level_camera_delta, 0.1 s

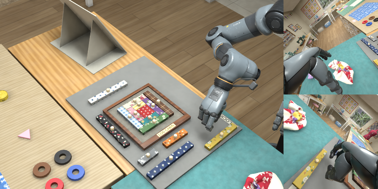R 240 1058 920, -4 100 -6, -64 -7 -77, 11, tips 17 27 108, 26 66 109, 6 44 75, -13 40 66. L 403 826 753, 0 100 0, 58 0 81, 96, tips 17 13 122, 29 -106 123, 6 -107 125, -18 -107 121. Camera 1114, 0 70 71, 100 0 0

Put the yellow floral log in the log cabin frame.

R521507487501515500499t500499500i500500500m500500499r500500500 L500500500500500500500
